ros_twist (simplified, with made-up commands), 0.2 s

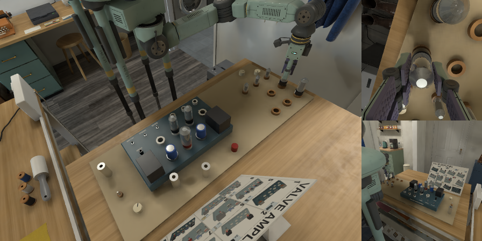R 730 307 88, 0 0 -100, 23 -97 0, 28. Base. Camera 925 -458 655, -50 38 -77, 71 70 -12

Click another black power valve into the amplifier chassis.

twist: {linear: {x: -0.024, y: -0.065, z: 0.127}, angular: {x: -0.01, y: 0.01, z: -0.14}}
gripper: {position: 0.018}
cmd_vel: {linear: {x: 0.000, y: 0.000}, angular: {z: 0.00}}
